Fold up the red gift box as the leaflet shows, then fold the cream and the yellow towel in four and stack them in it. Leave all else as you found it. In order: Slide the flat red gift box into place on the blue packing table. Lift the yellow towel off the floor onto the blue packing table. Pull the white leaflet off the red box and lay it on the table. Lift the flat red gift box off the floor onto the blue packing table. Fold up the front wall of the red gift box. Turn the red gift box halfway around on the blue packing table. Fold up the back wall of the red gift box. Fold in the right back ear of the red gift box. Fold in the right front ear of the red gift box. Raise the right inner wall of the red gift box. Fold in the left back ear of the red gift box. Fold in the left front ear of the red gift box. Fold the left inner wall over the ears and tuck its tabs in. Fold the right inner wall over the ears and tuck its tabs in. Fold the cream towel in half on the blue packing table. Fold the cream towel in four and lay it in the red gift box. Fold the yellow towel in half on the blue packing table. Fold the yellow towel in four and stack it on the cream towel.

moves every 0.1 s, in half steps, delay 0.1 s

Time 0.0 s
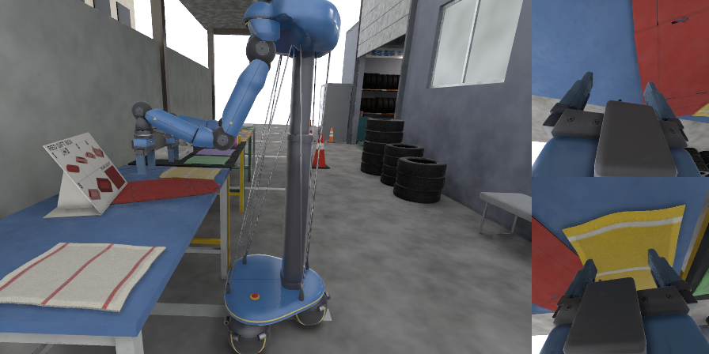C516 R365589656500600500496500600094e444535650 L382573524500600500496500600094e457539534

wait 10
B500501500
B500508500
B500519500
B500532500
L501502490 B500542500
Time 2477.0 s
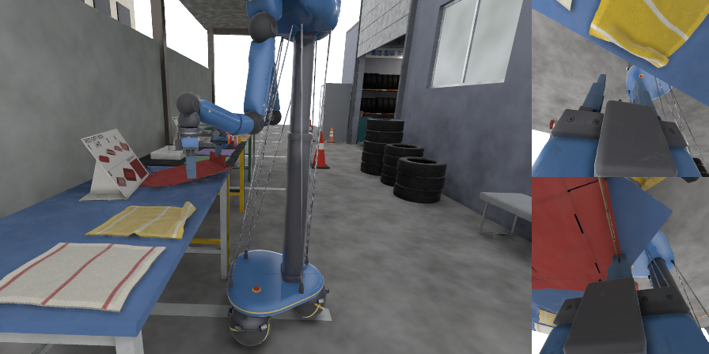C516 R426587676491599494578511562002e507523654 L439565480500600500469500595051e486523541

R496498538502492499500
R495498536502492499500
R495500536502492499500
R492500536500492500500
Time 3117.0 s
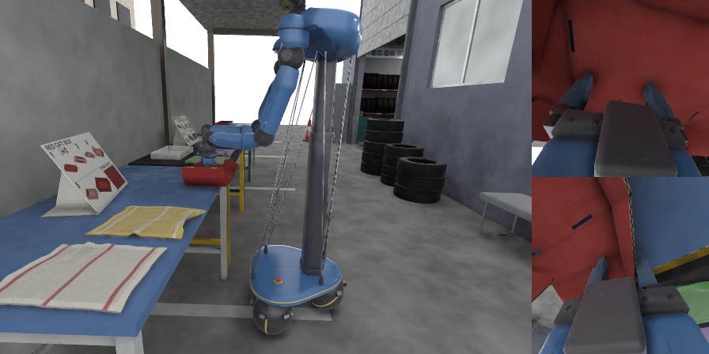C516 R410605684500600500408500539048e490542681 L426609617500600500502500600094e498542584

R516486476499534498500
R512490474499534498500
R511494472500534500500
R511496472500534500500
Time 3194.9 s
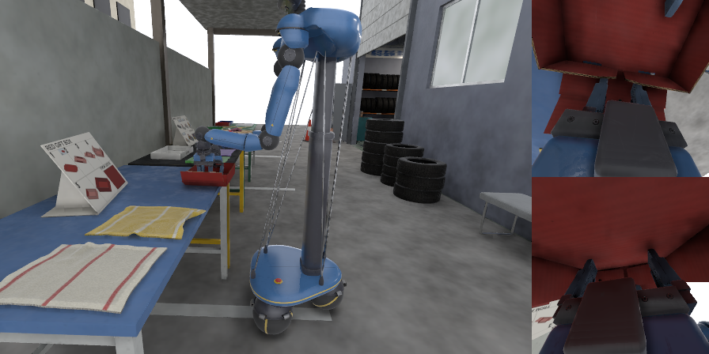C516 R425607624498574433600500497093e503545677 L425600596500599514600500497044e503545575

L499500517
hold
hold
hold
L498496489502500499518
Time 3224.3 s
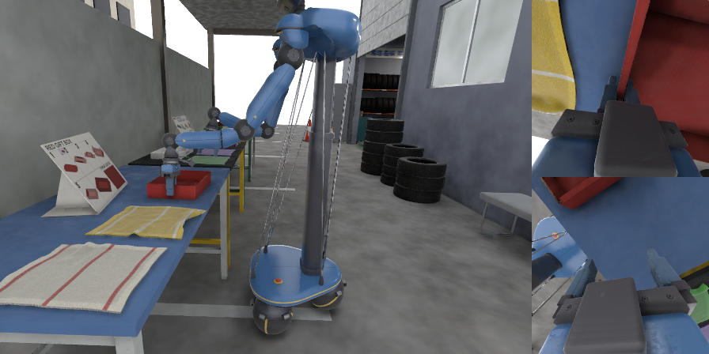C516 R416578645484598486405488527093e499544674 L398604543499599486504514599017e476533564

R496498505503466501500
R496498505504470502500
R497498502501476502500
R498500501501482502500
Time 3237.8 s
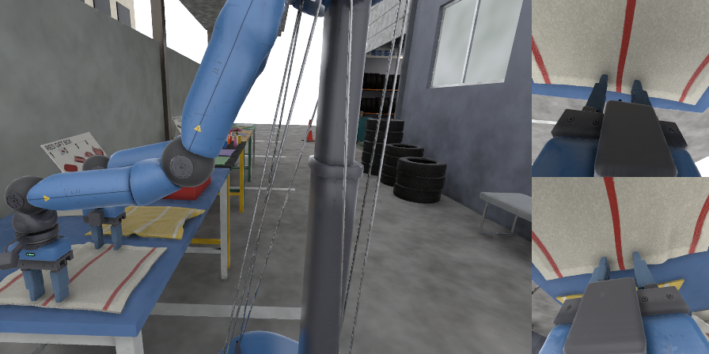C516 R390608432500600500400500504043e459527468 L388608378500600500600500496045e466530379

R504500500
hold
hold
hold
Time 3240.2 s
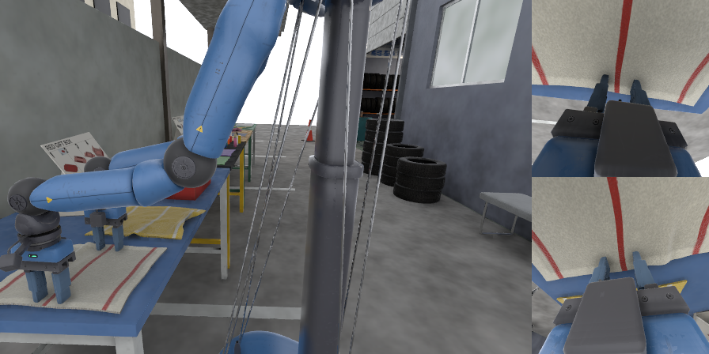C516 R391609432500600500400500504041e459527468 L389609378500600500600500496042e467531380

hold
R500502500500500500497 L502504499500500500497
hold
R500504500500500500497 L502504499501500497497
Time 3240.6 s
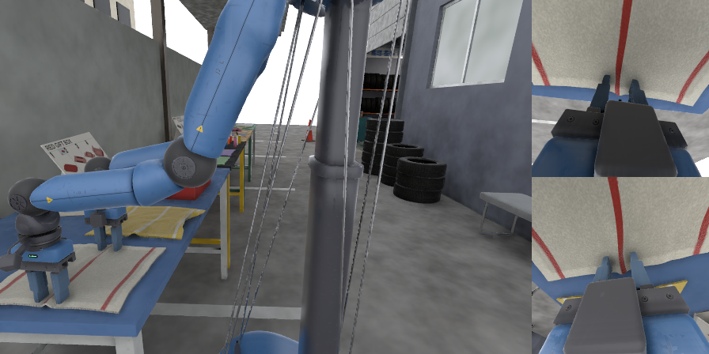C516 R391609432500600500400500504035e459527468 L389609378499600500600501496036e467531380

hold
R500502500500500500497 L500504500500500500497
hold
R500504500500500500497 L502504499500500500497
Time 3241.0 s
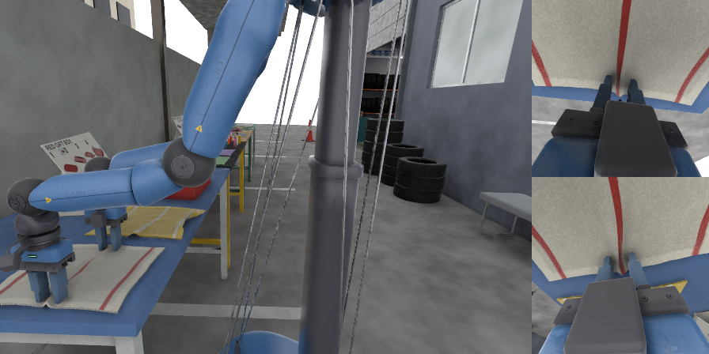C516 R391609432500600500400500504029e459527468 L389609378500600500600500496031e466530379

hold
R500504500500500500497 L500504500500500500497
hold
R500502500500500500497 L502506499500500500497
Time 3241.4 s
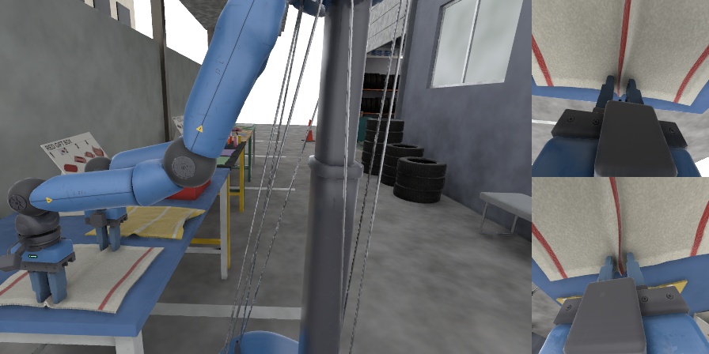C516 R391609432500600500400500504024e459527468 L389609378499600500600501496025e467530379

hold
R500504500500500500497 L502504499499500498497
hold
R500504500502500499497 L500504500502500499497
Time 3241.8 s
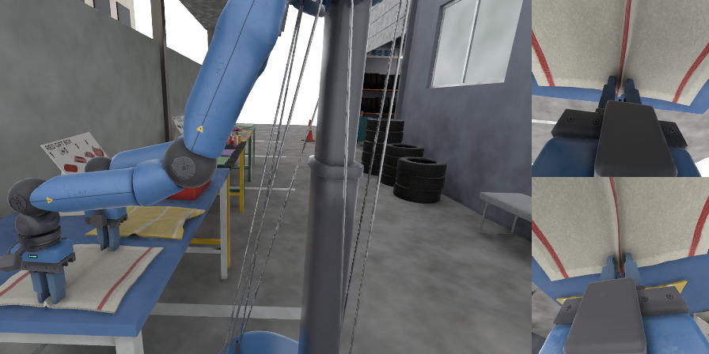C516 R391609432500600500400500504019e459527468 L389609378500600499600500496020e466530380

hold
R500504500500500500497 L502506499500500500497
hold
R500502500500500500497 L503504501499500498497
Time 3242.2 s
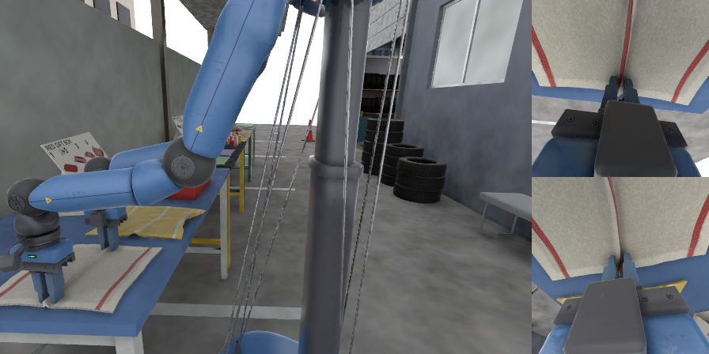C516 R391609432500600500400500504014e458527468 L389609378499600500600501496015e467531379

hold
R500502500500500500497 L500504500500500500497
hold
R500502500500500500497 L502506499500500500497
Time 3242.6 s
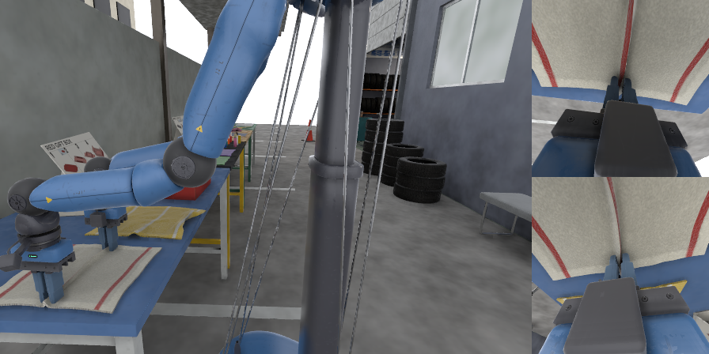C516 R391609432500600500400500504009e459527468 L389609378500600500600500496011e467531380

hold
L502504499
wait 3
R498504501
hold
R498502501
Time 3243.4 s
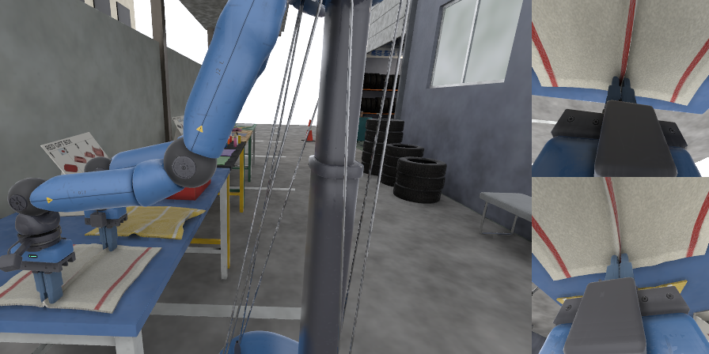C516 R391609432500600500400500504005e458527468 L389609378499600500600501496007e467531379

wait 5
R500504500
hold
L502506499
hold
hold
hold
R500502500499500498490
L502504499
R500496500 L502498499
R500488500 L502490499
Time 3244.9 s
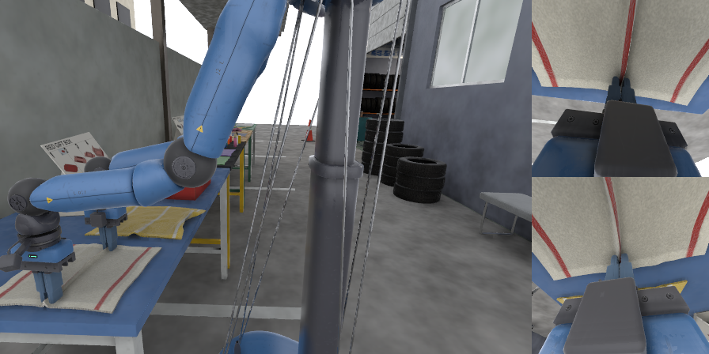C516 R391609432500600500400500504004e459527468 L389609378499600500600501496007e467531379

R500478500 L500480500
R500468500 L500470500
R501460502 L500460500502500499500
R498454501 L501454497
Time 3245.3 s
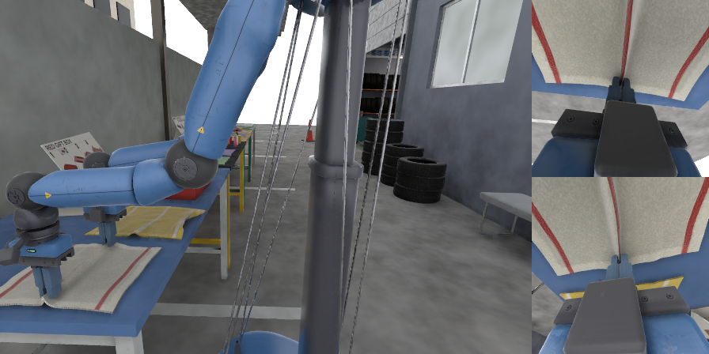C516 R391603432500600500400500504004e460528469 L389604378500600500600500496006e468531379

R497450499 L501450497
R497450499 L502452499500498500500
R497452499500498500500 L502452499500496500500
R494452499498494501500 L503452498503494501500
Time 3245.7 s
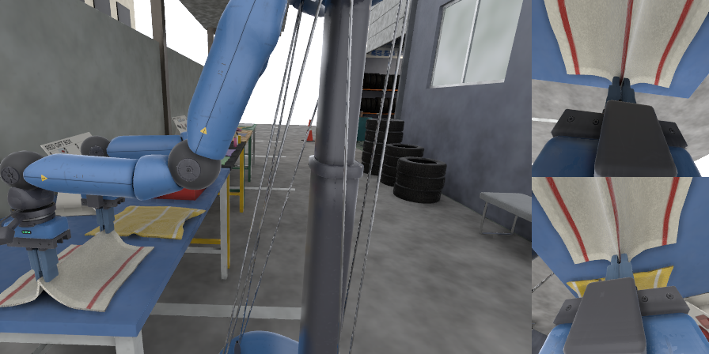C516 R390592432500600499400500503004e461528469 L389593378500600500600500497006e469532379

R492452498498492504500 L504452495504494502500
R491452496498492504500 L506454494503492505500
R490454495498490504500 L508454495503488505500
R485456491498486504500 L511456495505484504500
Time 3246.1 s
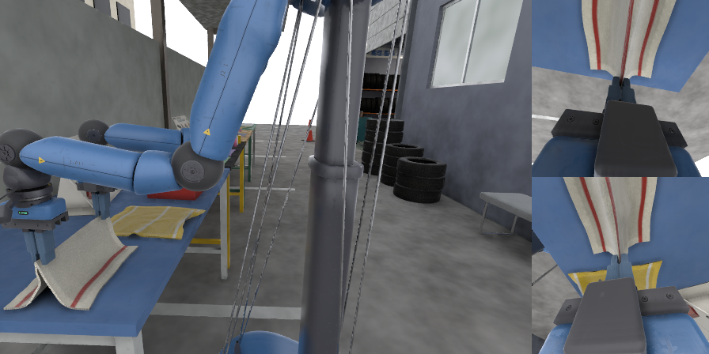C516 R388582431498600497400497498004e461528469 L390582377497600503600503503006e472532379

R479464482498480504500 L513466494505478504500
R473472472498474504500 L513474494502474503500
R471482469499472503500 L513482494502472503500
R470488467499472503500 L516486495502472503500
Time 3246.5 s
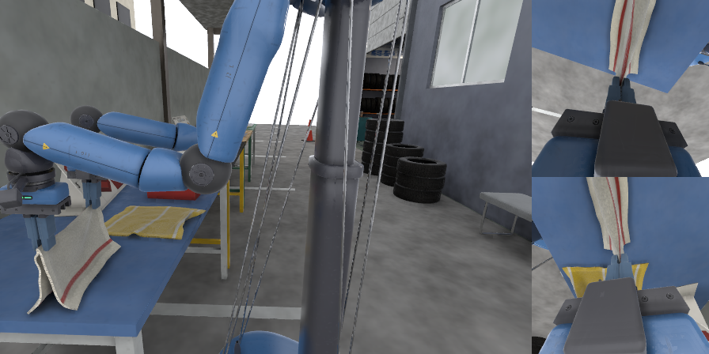C516 R383574427495600495402495481004e455525466 L393575376493600505598506520006e476534378

R472490468499472503500 L516488495502472503500
R472490468499472503500 L516490495502472503500
R472492468499472503500 L516492495502474503500
R471492466499470503500 L516492495502474503500
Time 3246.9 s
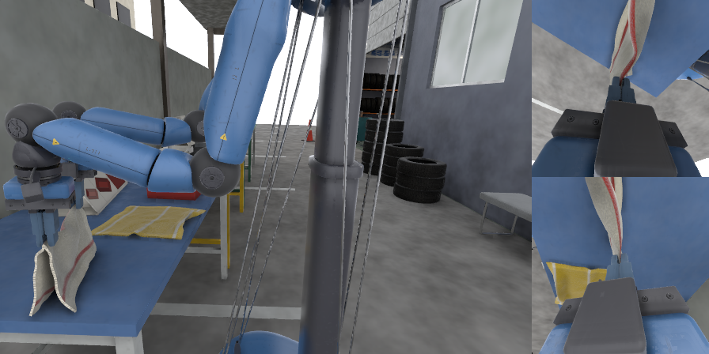C516 R377572420495600494408493461004e449519461 L396573374489599505591508541006e480535378

R471492466499470503500 L516494495504472502500
R471490466499472503500 L516492495502472503500
R472490468499472503500 L516492495501472502500
R472490468499472503500 L516492495501474502500
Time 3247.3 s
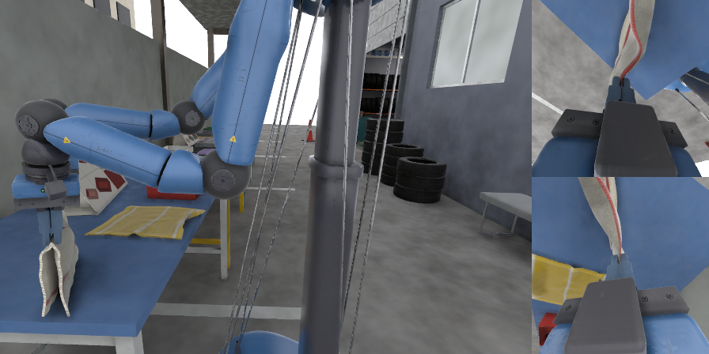C516 R370571412495600493419492442004e442512456 L400571373486599504580509559006e485536378

R472492468499472503500 L515492493502474503500
R472492468499472503500 L516492495502472503500
R471490466499472503500 L516492495502472503500
R471490466499472503500 L514492496502474503500
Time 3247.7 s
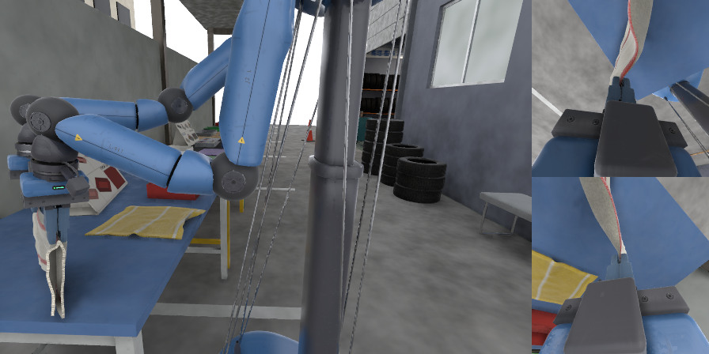C516 R364569405495600492433490426004e434502450 L403569372483599502566510575006e489536379

R476492473501474502500 L513494494502476503500
R481494477501480502500 L511494495501480502500
R484494482499486503500 L508494497501486502500
R491496489498488501500 L506496498501490502500
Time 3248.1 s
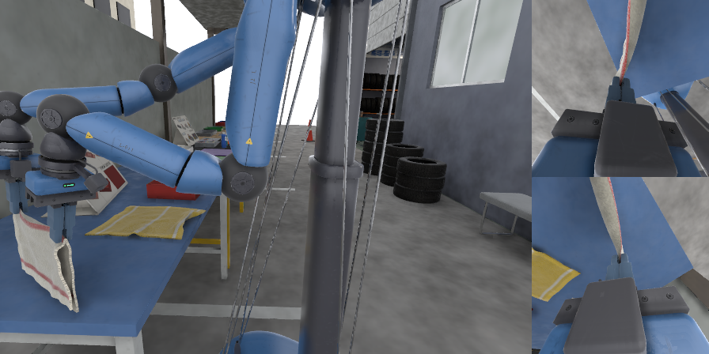C516 R359568399495599491447490416004e427487445 L405568371481598500552510585006e492537379

R495498496
hold
hold
R501500502
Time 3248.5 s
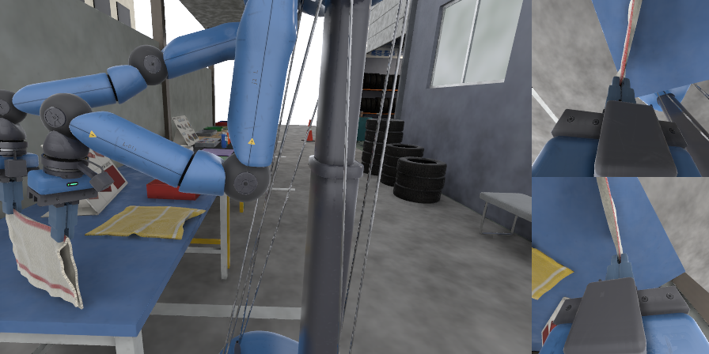C516 R358567398496599490450489414004e425482444 L406568371480598500549510586006e493537379

hold
hold
hold
hold
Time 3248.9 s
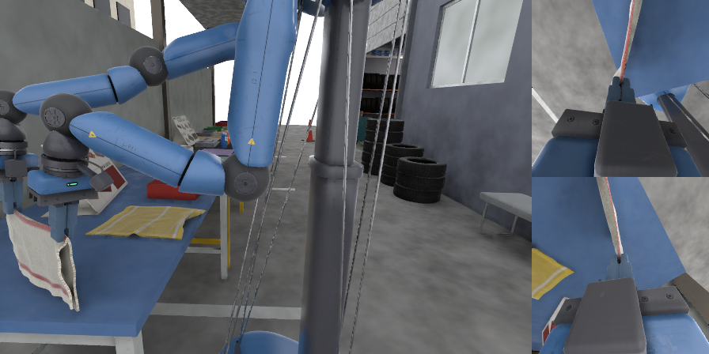C516 R358568398496599490450489414004e425482444 L406568371480598500549510586006e493537379

hold
hold
hold
hold
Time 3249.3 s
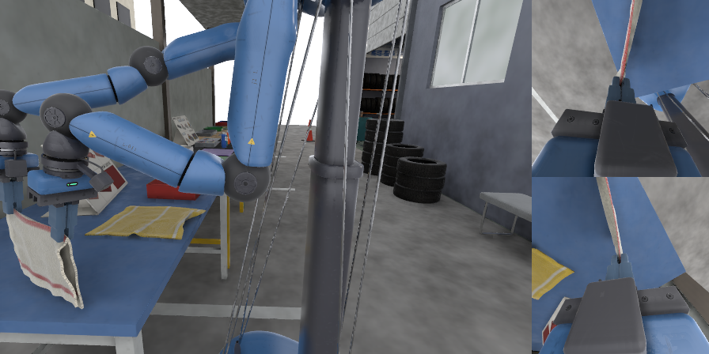C516 R358567398496599490450489414004e425482444 L406568371480598500549510586006e493537379

hold
hold
hold
hold
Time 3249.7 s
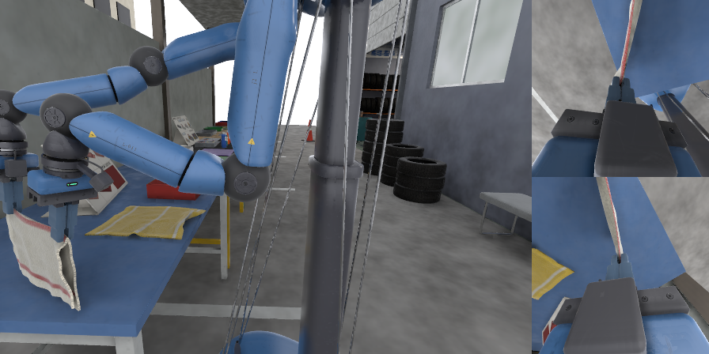C516 R358567398496599490450489414004e425482444 L406568371480598500549510586006e493537379

hold
hold
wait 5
R500504500499498503500e490480495 L502502503500498500500
R500510500499496503500e489468493 L504508507498496501500
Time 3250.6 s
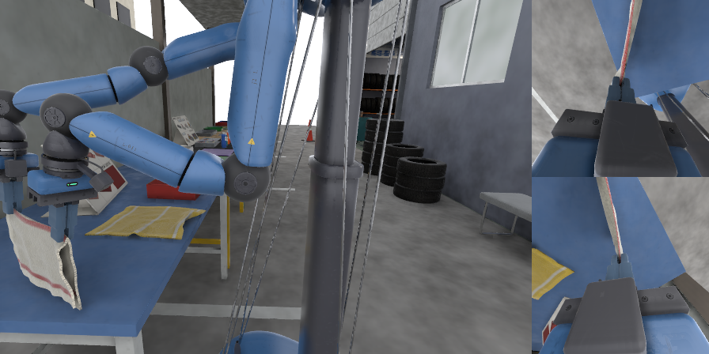C516 R358567398496599490450489414004e425482444 L406568371480598500549510586006e493537379

R500516500497492502500e498502501 L505514508496494500500
R501522502497490502500e513538513 L507520512496492500500
R504526510497492502500 L511522517497494502500
R505526516495494503500 L511524521497494502500
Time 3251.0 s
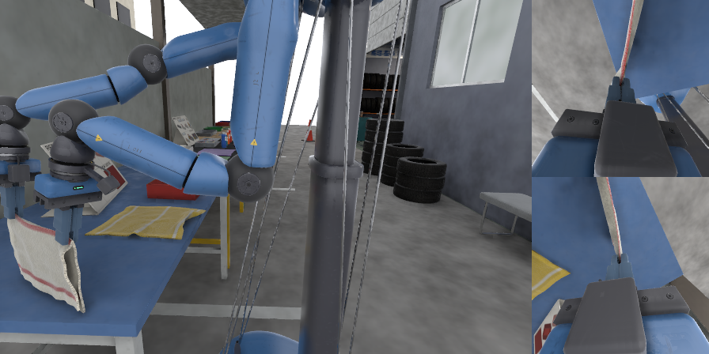C516 R358572398495599488455487412004e426485445 L407571373480598496545513588006e496537380

R509524522495498503500 L513522525496496500500
R514522526495500503500 L515520528494498499500
R513520527495500503500 L514518529494500502500
R513520527495498503500 L514520526494500502500
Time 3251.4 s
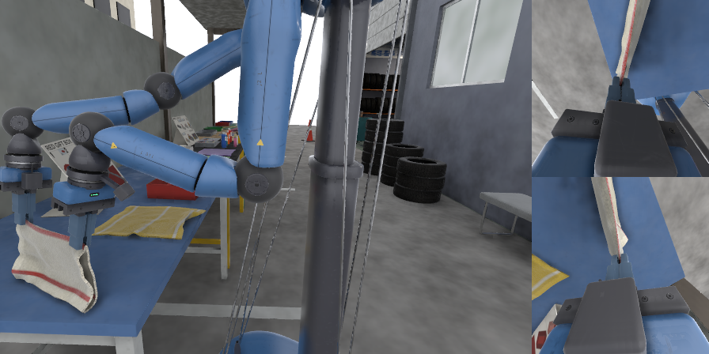C516 R361577403493598484457483412004e433502452 L410576379479597492543516589006e501537380

R512520526495498503500 L514522526493500500500
R513522525492500503500 L513522525493500500500
R513522525492500503500 L513522525493498500500
R512522526495500503500 L513522527493498500500
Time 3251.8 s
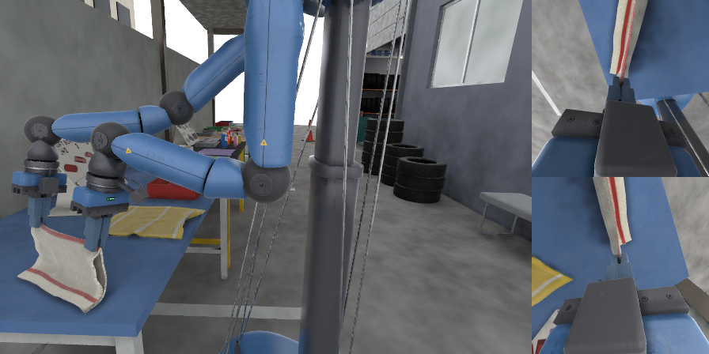C516 R364582409491597479457478412004e439512459 L413581384479597487542521588006e503537379

R511522524493500504500 L513522527493500500500
R511524524493500504500 L513522525493500500500
R511524524493500504500 L513522525493500500500
R512522523493500504500 L513522525491498501500
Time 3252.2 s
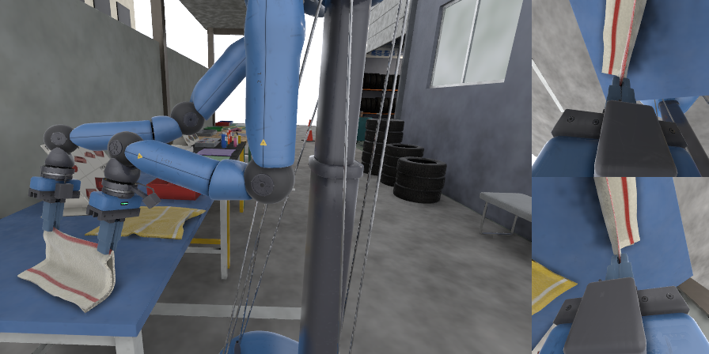C516 R366587415488596475458472414004e445518464 L415586390479596481542527587006e504537379

R512522523493500504500 L513524525491498501500
R512524526492500503500 L513524525493500500500
R512524526492500503500 L511522524493500500500
R511522524493500504500 L511522524493498500500
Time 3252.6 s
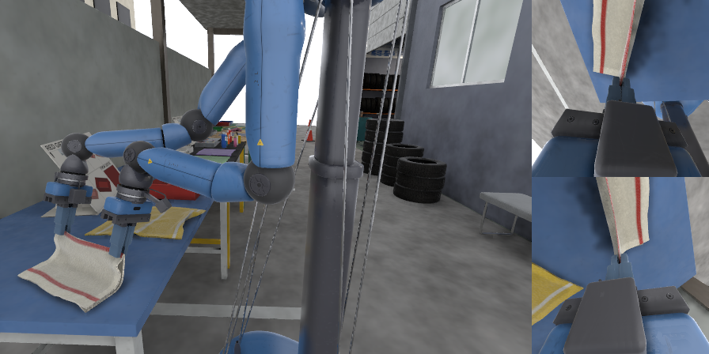C516 R369592420486594470459467415004e450523469 L418592396479594475541532585006e504537378

R511522524493500504500 L513522525493498500500
R512522523493500504500 L513524525493500500500
R512524523495500503500 L513524525493500500500
R511522524495500503500 L513522525491498501500
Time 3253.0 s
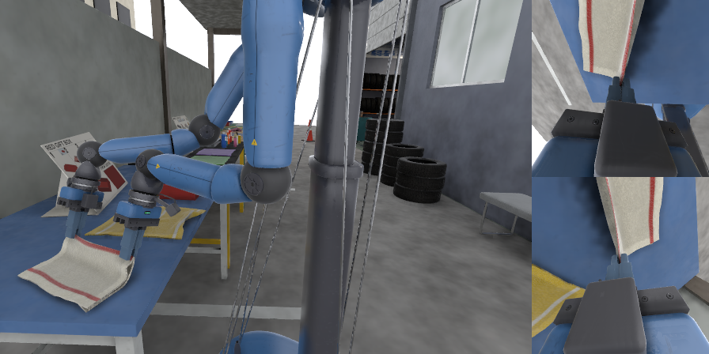C516 R371597425484592465459462417004e455526473 L421597401479593469540537583006e502537379

R512522526493500504500 L513522525491498501500
R512520526490500504500 L512520526493498500500
R513518527490500504500 L513518527490498499500
R513514527492500505500 L515516528490498499500
